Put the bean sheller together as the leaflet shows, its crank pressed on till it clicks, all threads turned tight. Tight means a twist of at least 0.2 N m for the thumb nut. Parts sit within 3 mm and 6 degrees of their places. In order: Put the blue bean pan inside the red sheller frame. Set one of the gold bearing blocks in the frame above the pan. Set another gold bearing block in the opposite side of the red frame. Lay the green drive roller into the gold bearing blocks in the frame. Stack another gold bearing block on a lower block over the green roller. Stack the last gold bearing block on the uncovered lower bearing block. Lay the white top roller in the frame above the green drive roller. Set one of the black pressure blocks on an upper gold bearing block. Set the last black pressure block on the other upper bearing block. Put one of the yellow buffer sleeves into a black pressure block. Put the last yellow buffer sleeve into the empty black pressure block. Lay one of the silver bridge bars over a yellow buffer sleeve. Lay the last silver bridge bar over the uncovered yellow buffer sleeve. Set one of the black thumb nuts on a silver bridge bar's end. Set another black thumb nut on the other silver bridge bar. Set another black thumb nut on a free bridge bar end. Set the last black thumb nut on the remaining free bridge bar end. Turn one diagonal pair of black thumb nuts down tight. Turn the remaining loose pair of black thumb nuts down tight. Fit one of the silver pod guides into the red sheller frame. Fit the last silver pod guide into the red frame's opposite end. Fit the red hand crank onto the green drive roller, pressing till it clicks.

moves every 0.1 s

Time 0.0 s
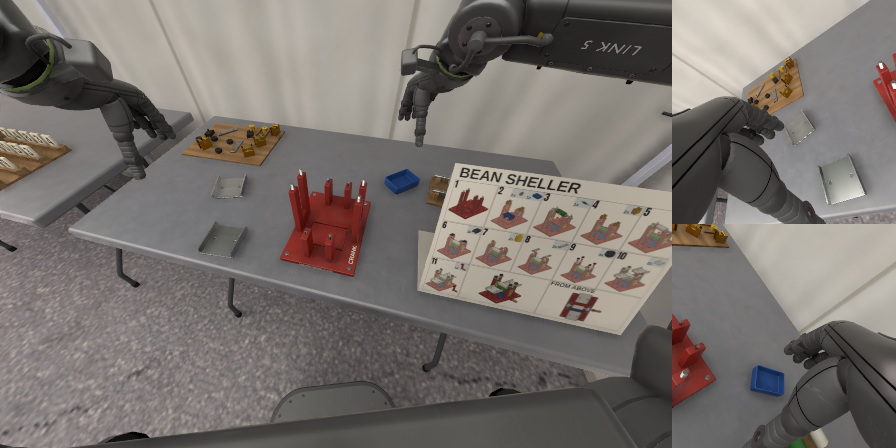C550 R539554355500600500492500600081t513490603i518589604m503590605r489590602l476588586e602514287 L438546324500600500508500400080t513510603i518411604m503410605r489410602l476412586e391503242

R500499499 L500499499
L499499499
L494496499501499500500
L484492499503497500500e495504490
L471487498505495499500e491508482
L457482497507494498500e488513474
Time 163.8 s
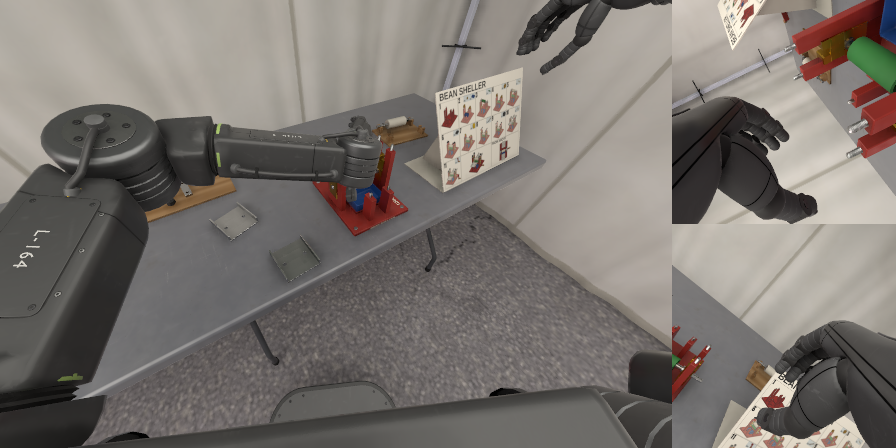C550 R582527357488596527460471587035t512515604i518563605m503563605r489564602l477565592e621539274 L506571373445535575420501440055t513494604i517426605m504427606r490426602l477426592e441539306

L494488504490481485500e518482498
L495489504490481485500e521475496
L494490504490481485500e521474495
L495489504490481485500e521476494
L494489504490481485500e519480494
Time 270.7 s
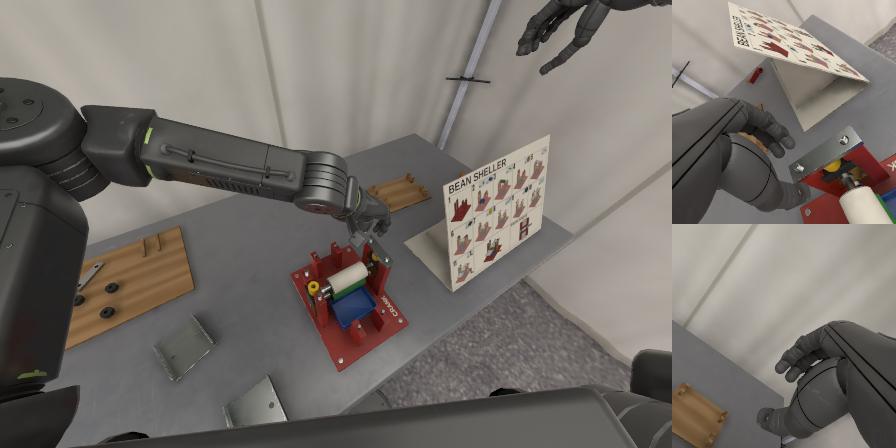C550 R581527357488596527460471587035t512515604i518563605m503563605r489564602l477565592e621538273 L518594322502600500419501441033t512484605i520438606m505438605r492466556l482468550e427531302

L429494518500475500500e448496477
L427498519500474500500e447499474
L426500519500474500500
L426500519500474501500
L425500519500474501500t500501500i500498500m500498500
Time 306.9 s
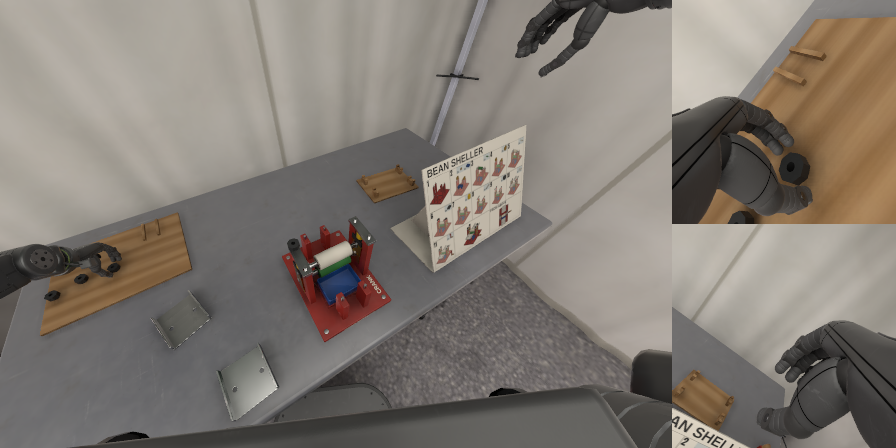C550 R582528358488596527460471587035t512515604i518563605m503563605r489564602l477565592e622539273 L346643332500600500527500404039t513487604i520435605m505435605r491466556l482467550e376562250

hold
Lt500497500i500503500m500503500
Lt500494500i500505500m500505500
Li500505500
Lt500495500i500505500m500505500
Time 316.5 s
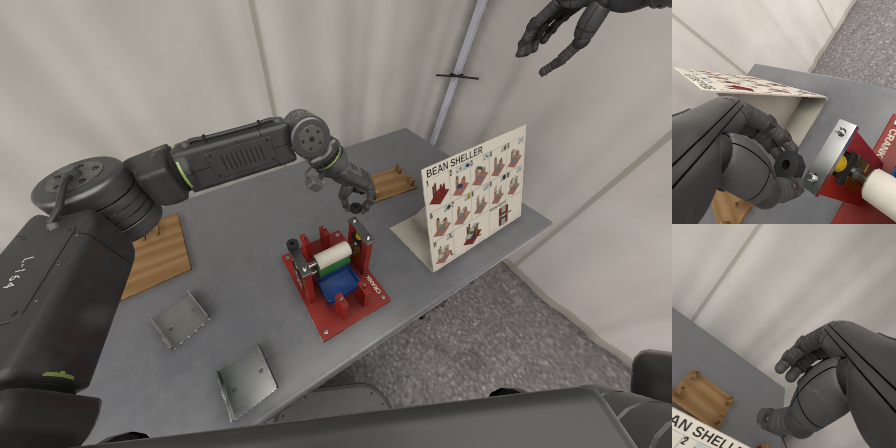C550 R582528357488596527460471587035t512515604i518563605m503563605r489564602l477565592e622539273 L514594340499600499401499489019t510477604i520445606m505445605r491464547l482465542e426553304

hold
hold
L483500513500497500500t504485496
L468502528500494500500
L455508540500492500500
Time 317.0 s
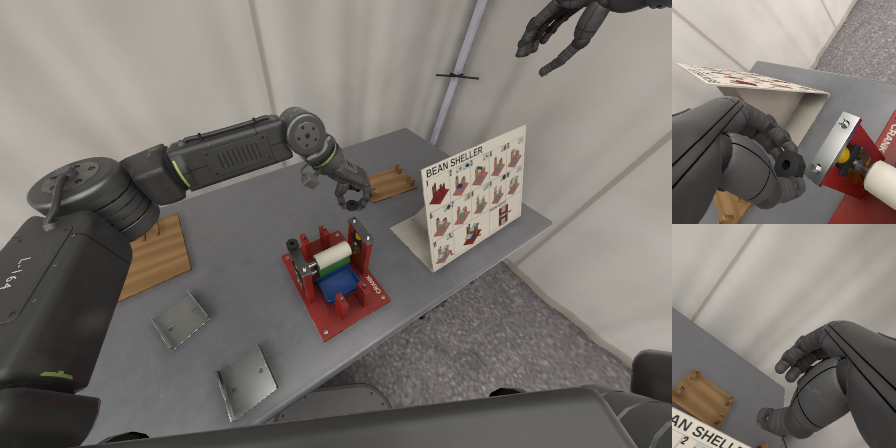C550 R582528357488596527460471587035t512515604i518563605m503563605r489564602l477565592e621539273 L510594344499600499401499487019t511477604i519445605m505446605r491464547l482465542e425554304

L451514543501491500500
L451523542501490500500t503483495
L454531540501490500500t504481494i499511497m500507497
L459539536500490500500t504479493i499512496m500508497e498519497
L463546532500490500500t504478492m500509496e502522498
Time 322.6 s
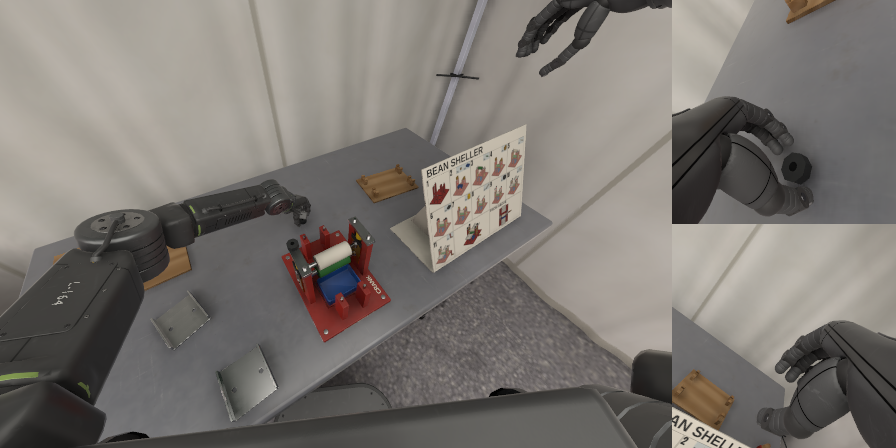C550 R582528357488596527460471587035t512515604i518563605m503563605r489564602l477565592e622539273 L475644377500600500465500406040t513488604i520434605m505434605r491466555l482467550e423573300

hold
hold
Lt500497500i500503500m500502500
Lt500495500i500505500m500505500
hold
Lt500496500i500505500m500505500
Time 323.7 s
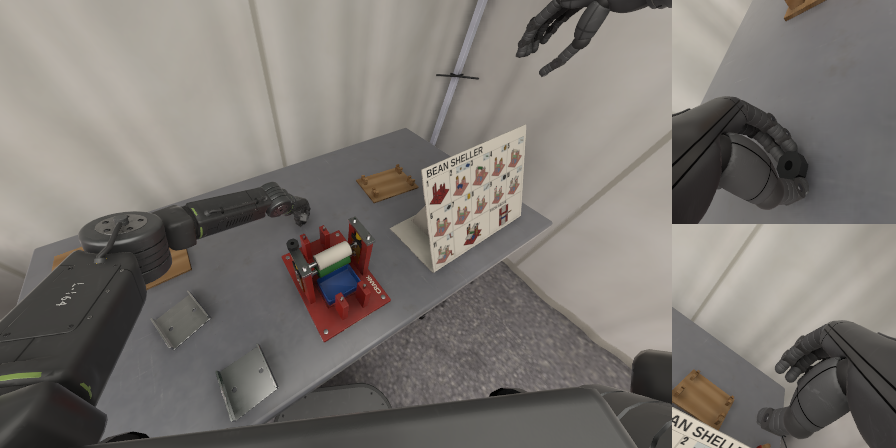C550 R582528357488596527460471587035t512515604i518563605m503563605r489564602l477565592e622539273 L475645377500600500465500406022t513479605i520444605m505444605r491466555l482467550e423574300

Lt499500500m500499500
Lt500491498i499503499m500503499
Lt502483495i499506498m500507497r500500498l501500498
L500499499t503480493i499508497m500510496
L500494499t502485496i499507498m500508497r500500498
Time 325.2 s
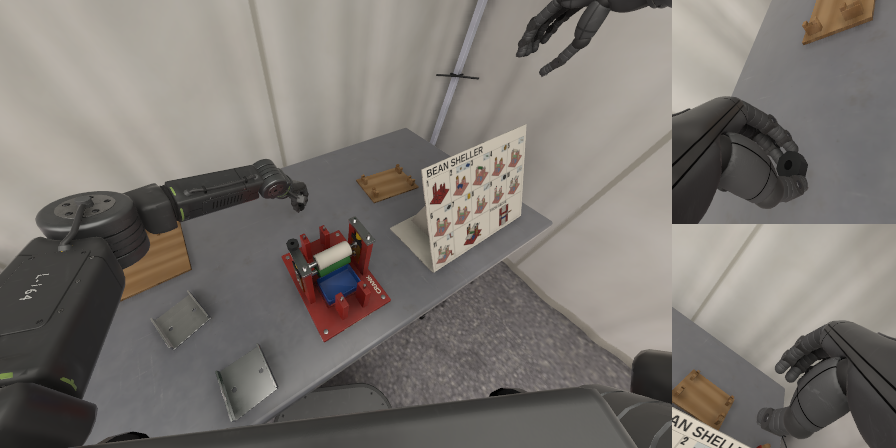C550 R582527357488596527460471587035t512515604i518563605m503563605r489564602l477565592e622539273 L475629377500600500465500406019t513477604i520446605m504446605r492465548l482466544e419564300

L509481490500503500500
L518463482500506500500
L526448474500508500500
L529443472500509500500t501481494i498510497m501509496r500499499l500499499e494470500
L530442471500510499500t501479493i498511496m501510496e497469501
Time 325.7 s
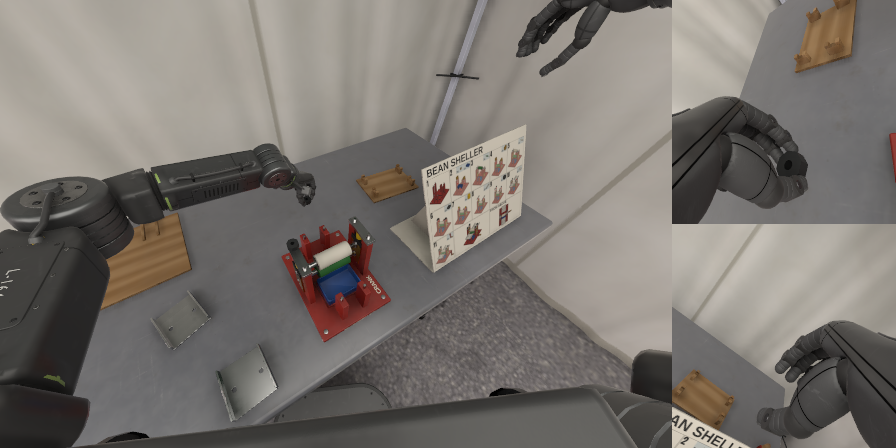C550 R582527357488596527460471587035t512515604i518563605m503563605r489564602l477565592e622539273 L483614370500600500457500410019t513477604i520446605m505446605r492465548l482465543e416558300

L530442470500510499500t501478493
L532445468500510499500r500499499
L536450465500510500500
L541460461499510500500
L546471457499511500500
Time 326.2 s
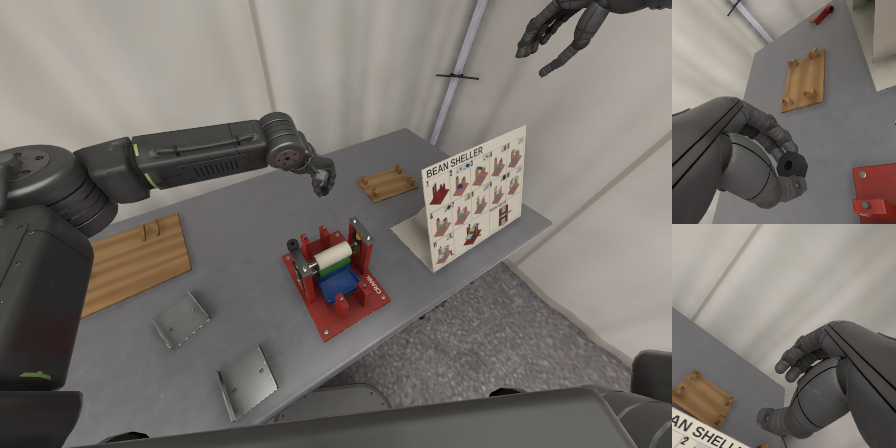C550 R582528357488596527460471587035t512515604i518563605m503563605r489564602l477565592e622539273 L497595357501600500445501416019t512477604i520446605m506446605r492464547l482465543e417547300

L549484453499511500500e519488507
L548494454500510499500e522492508
L539509462500507499500
L527521473500505499500t503478492m499511495
L514522485
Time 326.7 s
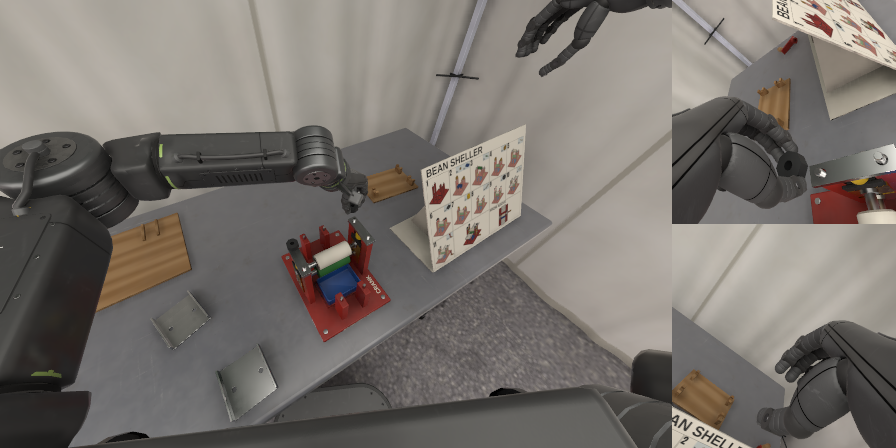C550 R582528357488596527460471587035t512515604i518563605m503563605r489564602l477565592e621539273 L513596342501600500437501423018t512477604i520446605m505446605r492464547l482465543e424545303

hold
hold
hold
hold
L499499498499500500500
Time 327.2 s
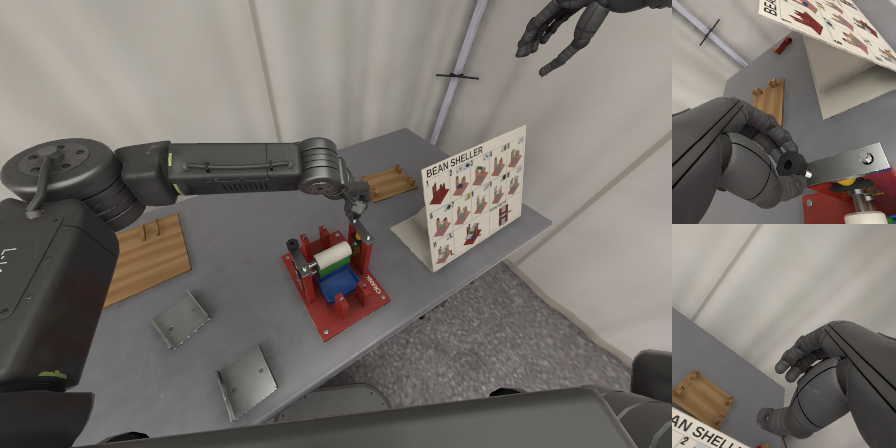C550 R582528357488596527460471587035t512515604i518563605m503563605r489564602l477565592e622539273 L514598341501600500436501423018t513477604i520446605m505446605r492464547l482465543e425547304

hold
hold
L499500498
L499502498
L499504497
L499504498
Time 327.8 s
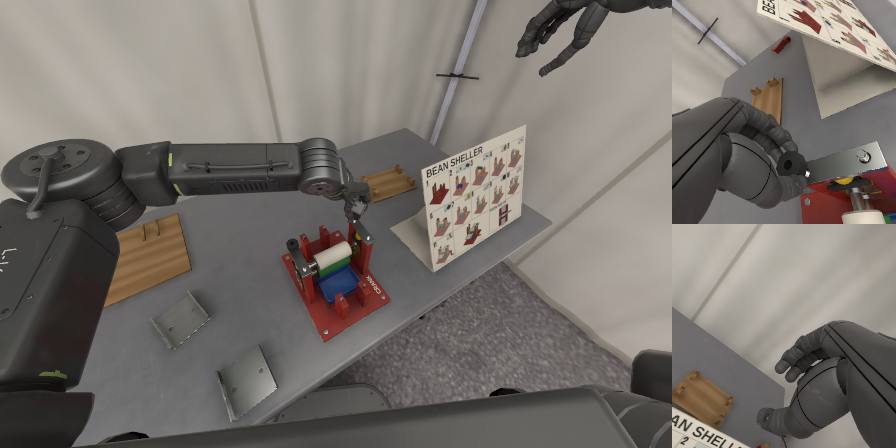C550 R582528357488596527460471587035t512515604i518563605m503563605r489564602l477565592e622539273 L514599340501600499436500423018t513477604i520446605m505446605r492464547l482465543e425547304

L499504499
L499503500
L499503501
L499503500
L499504499
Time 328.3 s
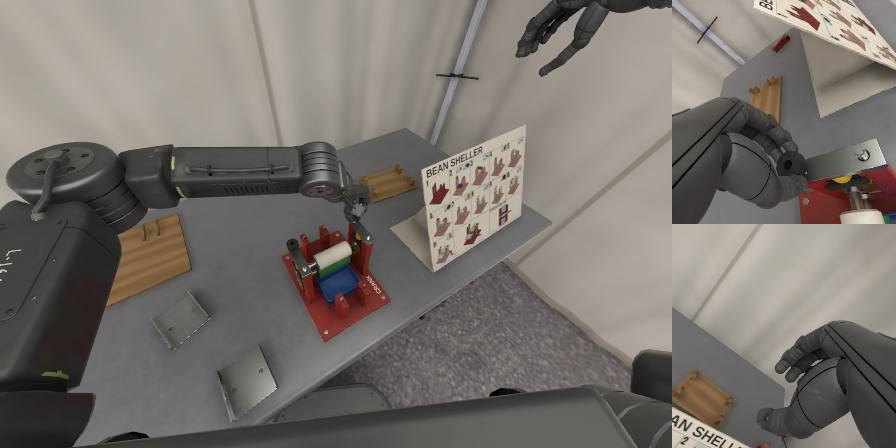C550 R582528357488596527460471587035t512515604i518563605m503563605r489564602l477565592e622539273 L514600341501600499436500423018t513477604i520446605m505446605r492464547l482465543e425548304

L499505499
L499506499500504500500
L499507499500522501500
L499506499499544501500
L499506499499561501500m500509498
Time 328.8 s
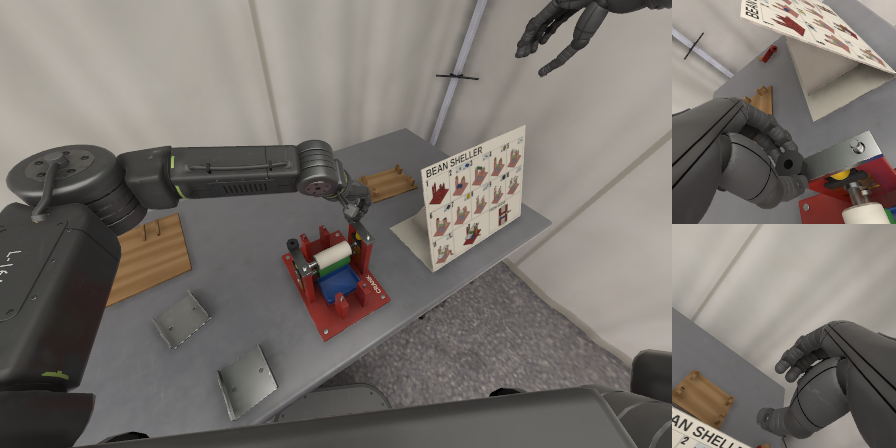C550 R582528358488596527460471587035t512515604i518563605m503563605r489564602l477565592e622539274 L514601341500600499423499436018t514477604i520446605m504447604r492464547l482465543e425549304

L499505500500566499500
L499502499500551497500t502480493i498512496m501511496
hold
hold
L499501497500504500500
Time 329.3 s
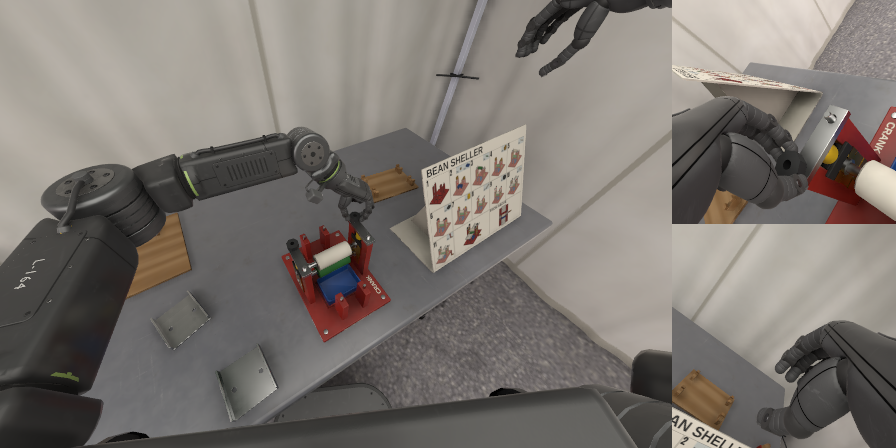C550 R582528357488596527460471587035t512515604i518563605m503563605r489564602l477565592e622539273 L514602341500600499400500491018t514477604i520446605m505445605r492464547l482465543e427556304

hold
L499501498
hold
L499501498t500489498i499505499m500506498
Lt500499500i500500501m500501500
Lt500501500i500499500m500499500
Lt500501500i500498500m500498500
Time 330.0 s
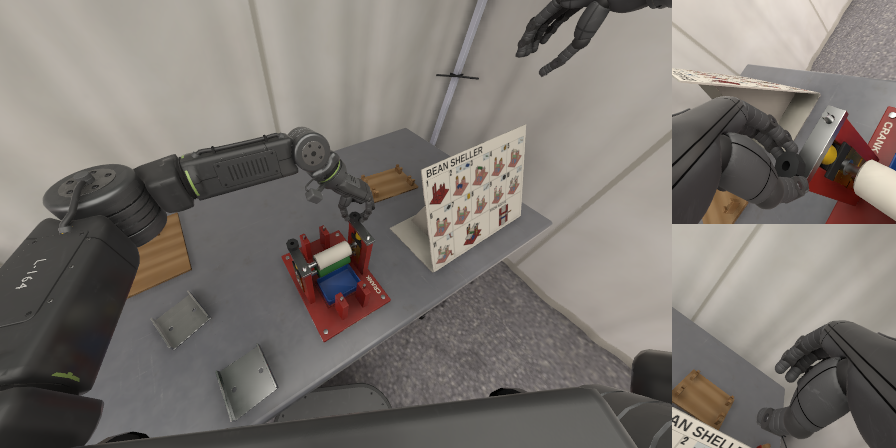C550 R582528357488596527460471587035t512515604i518563605m503563605r489564602l477565592e622539273 L514602341500600499400500493021t513479604i520445605m506444606r492464547l482465543e427556304

Lt500502499i500498499m500498499
Lt500502500i500497500m500497500
Lt500506500i500494500m500494500r500501503l500501503
Lt500505500i500494500
Lr500502506l500502505
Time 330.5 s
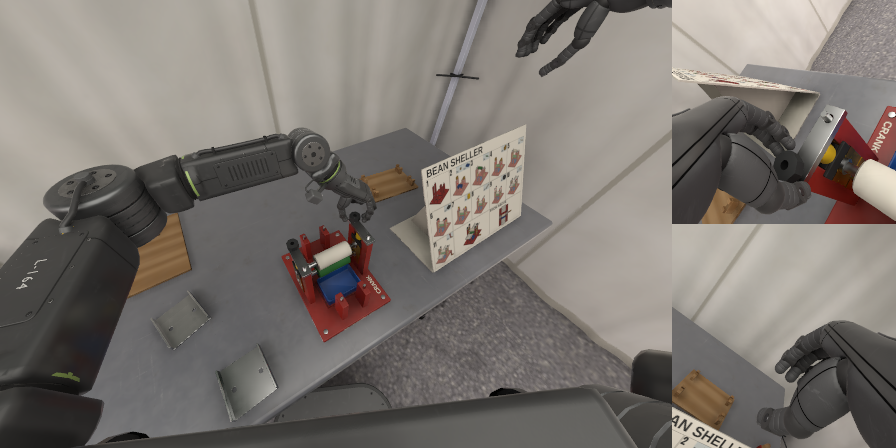C550 R582528357488596527460471587035t512515604i518563605m503563605r489564602l477565592e622539273 L514602341500600499400500493033t513484604i520439605m506437605r492465549l482466545e427556304

Lt499501500r500500503l500500503
L498489499r500500503
L496472499500499500500r500500502l501500501
L483465497500494500500l500500501e484479496
L463474495500487500500r500500502l500500501e465481487
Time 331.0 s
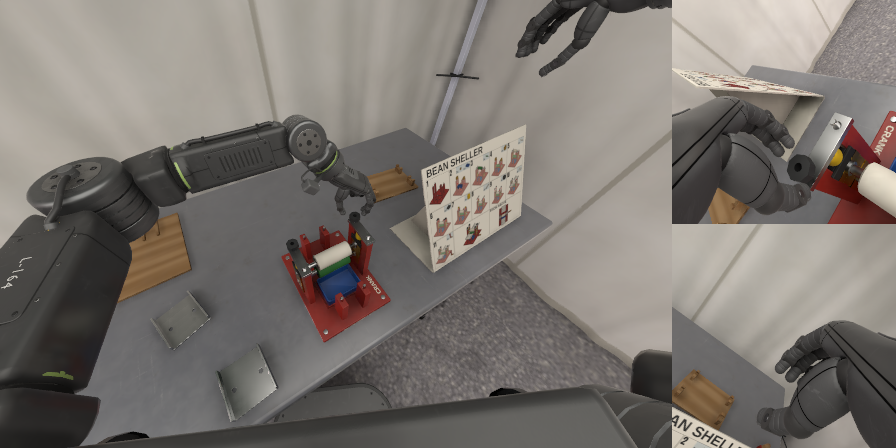C550 R582528357488596527460471587035t512515604i518563605m503563605r489564602l477565592e621539273 L512595340500600499401500490034t512484604i520438605m506437605r492465554l482466548e425554304

L443490493500480500500i500499500r500500501l500500501e447486477
L431504492500476500500r500501502l501501502e439494469
L427510491500474500500r500501501e440497464
L427512491500474500500e442499459
L428512491500474500500e448499457
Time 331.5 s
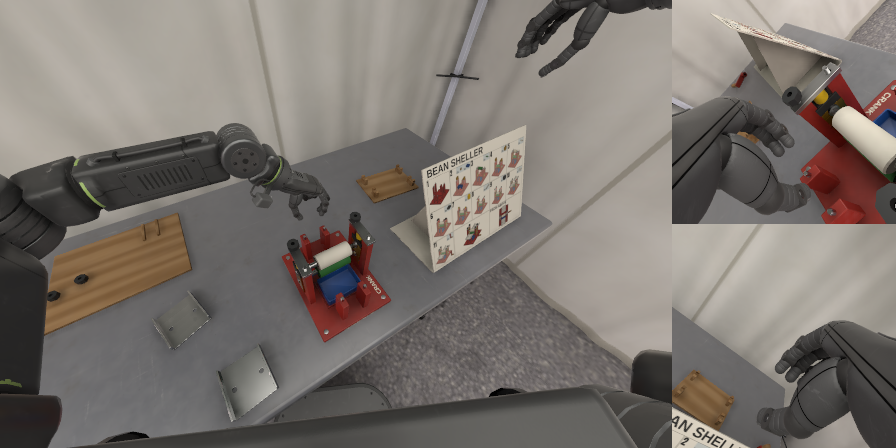C550 R582528357488596527460471587035t512515604i518563605m503563605r489564602l477565592e622539273 L486596338501600499409500458035t512484604i520437605m506437605r492466556l482467550e403550292

L428513491500474500500
L427513491499474500500
L427513491499473501500
L427514491499473501500
L427514491500474501500
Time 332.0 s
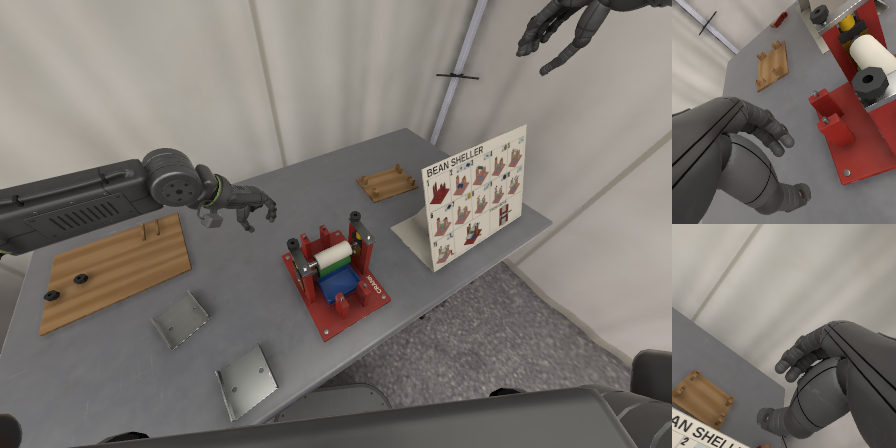C550 R582527357488596527460471587035t512515604i518563605m503563605r489564602l477565592e622538273 L457601335501600499431500428035t512484604i520437605m506437605r492466556l482467550e385551273

L427514491500474501500
L427513492500474501500
L427513492500474501500t500502500i500498500m500498500e482501454
L428513492500474500500
L428513491500474500500
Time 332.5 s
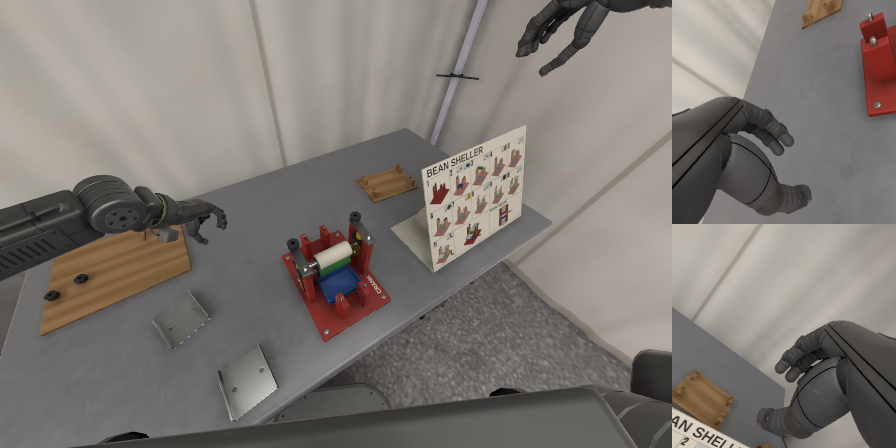C550 R582527358488596527460471587035t512515604i518563605m503563605r489564602l477565592e622539273 L431606333501600499457500410037t512485604i520435605m506435605r492466556l482467550e375553253

L428513491500473500500
L427513491500473501500
L427513491500473501500
L427513492500474501500
L428513492500474501500
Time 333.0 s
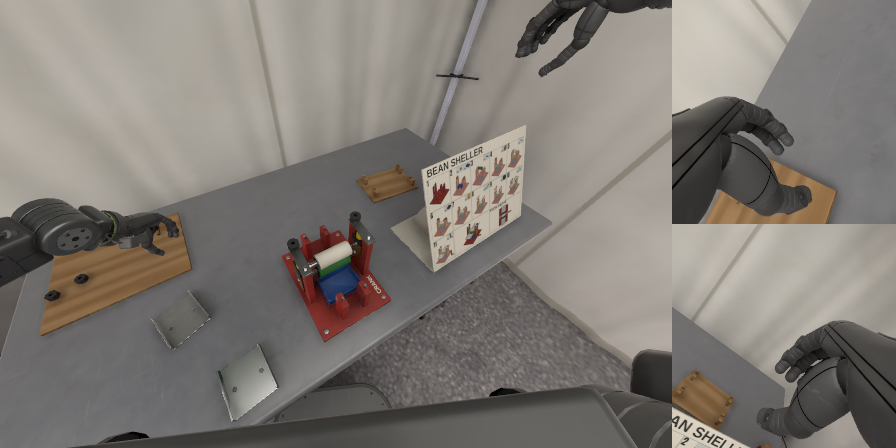C550 R582527358488596527460471587035t512515604i518563605m503563605r489564602l477565592e622539273 L402612330501600500493500400039t512486604i520435605m506435605r492466556l482467550e373554238

L428513492500474501500
L428513491500473501500
L428513491500473501500
L428513491500473501500
L428513492500474501500
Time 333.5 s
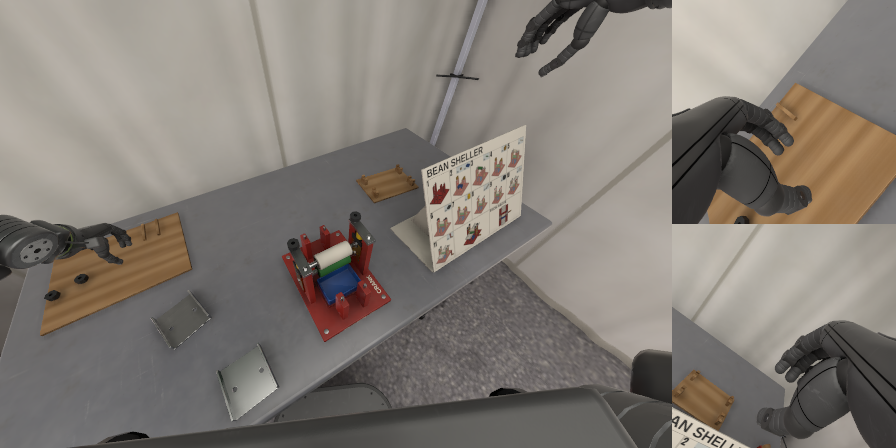C550 R582527358488596527460471587035t512515604i518563605m503563605r489564602l477565592e622539273 L370618327501600500532499405039t512486604i520435605m506435605r492466556l482467550e372554233

L428513492500474501500
L428513492500474501500
L428513492500473501500
L428513493500473501500
L428513493500473501500e502504526
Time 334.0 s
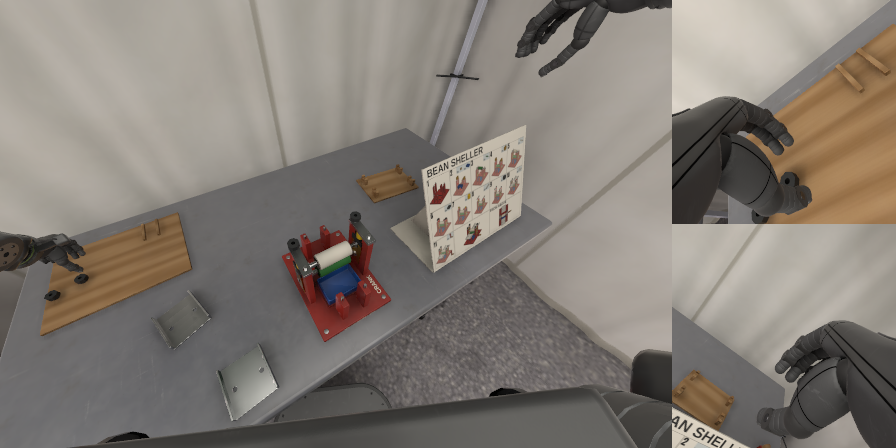C550 R582527358488596527460471587035t512515604i518563605m503563605r489564602l477565592e622539273 L341624325501600500564499423039t512486604i520435605m506435605r492466556l482467550e373555236

L441510494500478501500
L462505496
hold
L495500500500498501500
L500499500
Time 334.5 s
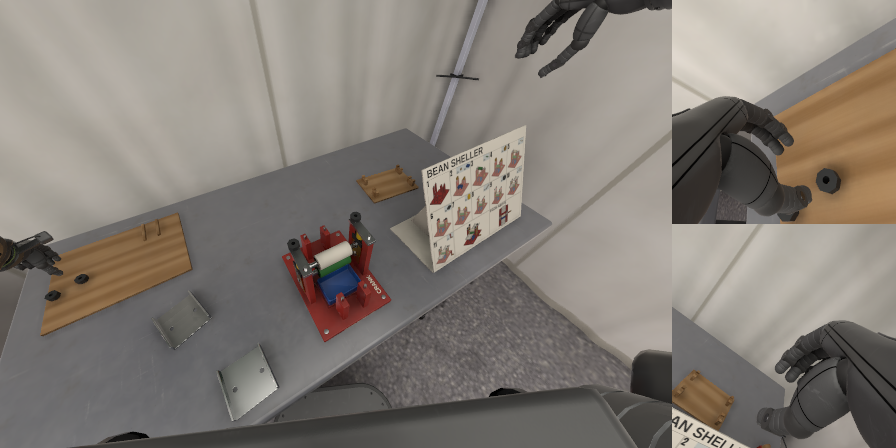C550 R582528358488596527460471587035t512515604i518563605m503563605r489564602l477565592e622539273 L329626323501600500575499434039t512486604i520435605m506435605r492466556l482467550e373556242

hold
L501502500
L502516500
L502532501500501501500
L502541500
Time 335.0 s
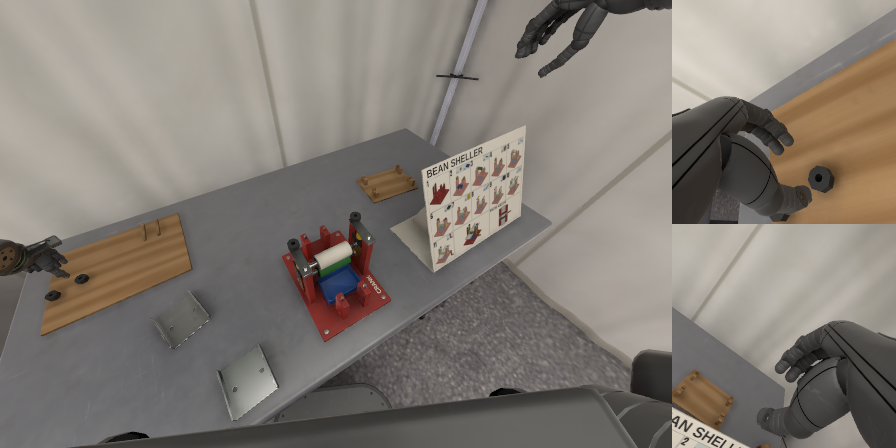C550 R582528358488596527460471587035t512515604i518563605m503563605r489564602l477565592e622539273 L329632324500600500575500434039t512486604i520435605m506435605r492466556l482467550e374558244

L501541500
L501533499
L501524499
L501514499
L501506499
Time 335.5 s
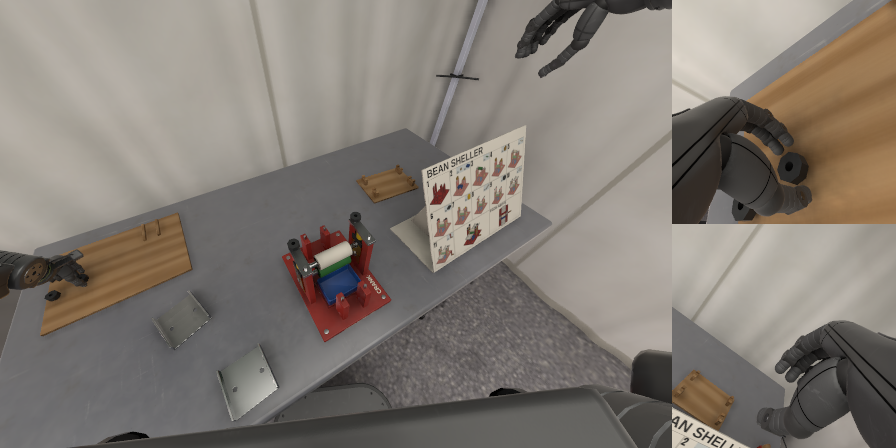C550 R582528358488596527460471587035t512515604i518563605m503563605r489564602l477565592e622539273 L329644324500600500575500434039t512486604i520435605m506435605r492466556l482467550e375562249

hold
Lt500497500i500502500m500503500
Lt500495500i500505500m500505500
Lm500505500
Lt500496500i500504500m500505500
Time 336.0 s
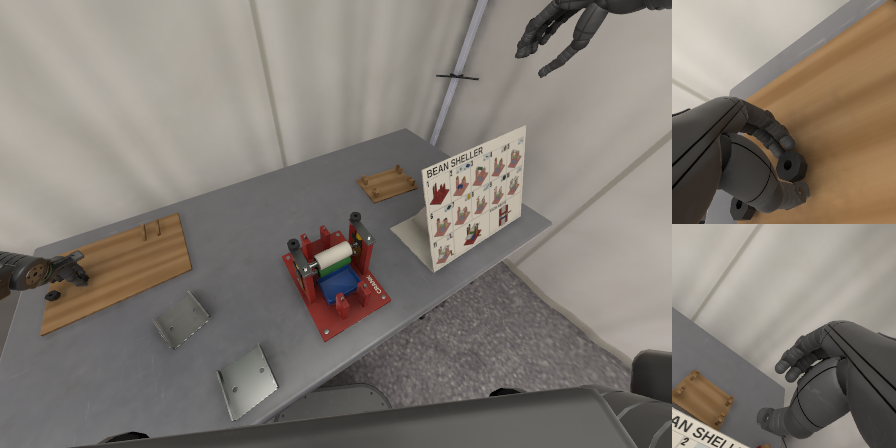C550 R582528358488596527460471587035t512515604i518563605m503563605r489564602l477565592e622539273 L329644324500600500575500434030t512482604i520439605m506440605r492466556l482467550e376563250

Lt500496500i500504500m500505500
Li500504500m500505500
Lt500496500i500504500m500505500
Lt500496500i500504500m500506500
Lt500501500i500504500m500500499
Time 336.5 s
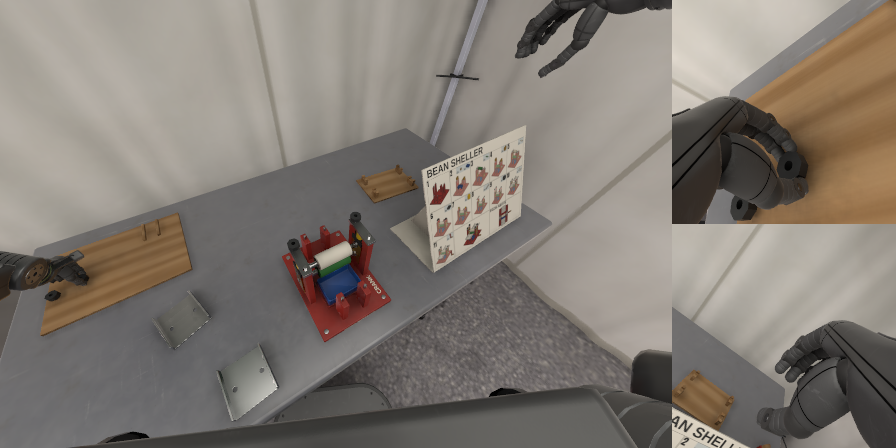C550 R582528358488596527460471587035t512515604i518563605m503563605r489564602l477565592e622539273 L329644324500600500575500434022t513479605i520444605m506445606r492466556l482467550e375563250

Li500504500
Lt500495499i500501500m499504499
Lt501485497i499503499m499508498r500500498l500500498
Lt502484496i499503499m499508498
L501495499t501487497r500500497l501500498
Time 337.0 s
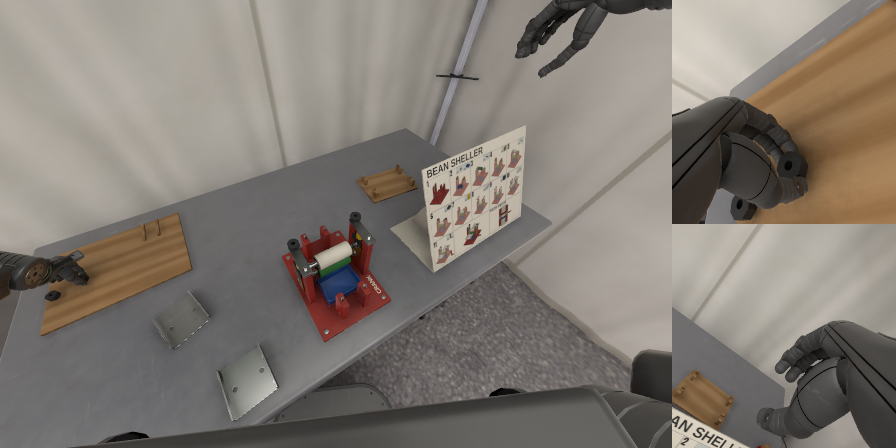C550 R582528358488596527460471587035t512515604i518563605m503563605r489564602l477565592e622539273 L329644324500600500575500434020t513478604i520445605m505446605r492466554l482467549e375563250

L501489499t501486496i499506498m500508497l501500498
L500478500t501484496i499507498m500509497r500500498
L500468499r500500498l500500498
L501460500t501483495i499507498m500509496r500500498l500500498
L501458499m500510496r500500498
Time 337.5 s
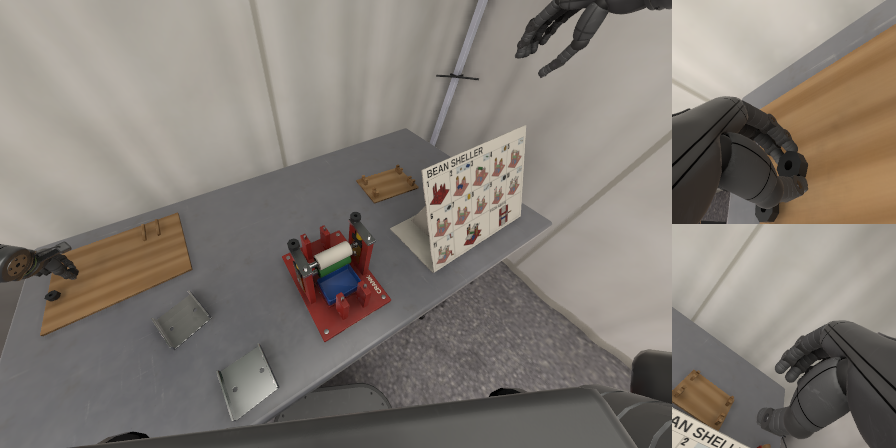C550 R582528358488596527460471587035t512515604i518563605m503563605r489564602l477565592e622539273 L329634324500600500575500434019t513478605i520445605m505446605r492466551l483467546e374559246

L501468499i499508498r500500498l500500498
Lt501482495r500500498
Ll500499498
Lt501482494r500499498
Lt501481494i498508497m500511495
